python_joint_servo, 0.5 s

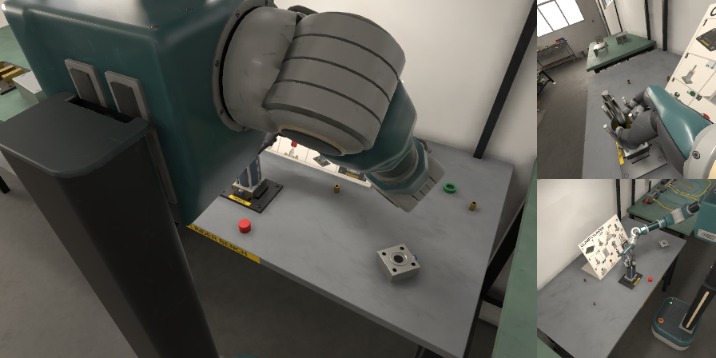R joints 39 10 -68 66 102 -48 -15, 415 208 154, -64 47 -61, 59 81 0, 17, tips 15 23 125, 15 67 125, 6 43 73, -10 40 63, -22 40 57. Torso joints 900. Base. Camera -219 -287 771, 61 42 -67, 53 -85 -6
arm.servo_j([0.683, 0.176, -1.191, 1.158, 1.780, -0.837, -0.256])
arm.gripper.move(0.017)
arm.move_thumb(0.015, 0.023, 0.125)
arm.move_index(0.015, 0.067, 0.125)
arm.move_middle(0.006, 0.043, 0.073)
arm.move_ring(-0.010, 0.040, 0.063)
arm.move_little(-0.022, 0.040, 0.057)
torso.move(0.900)
base.move(0.000, 0.000, 0.000)

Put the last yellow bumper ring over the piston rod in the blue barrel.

arm.servo_j([0.719, 0.209, -1.200, 1.243, 1.761, -0.840, -0.162])
arm.gripper.move(0.021)
arm.move_thumb(0.015, 0.023, 0.124)
arm.move_index(0.014, 0.075, 0.126)
arm.move_middle(0.006, 0.044, 0.076)
arm.move_ring(-0.010, 0.040, 0.066)
arm.move_little(-0.021, 0.039, 0.059)
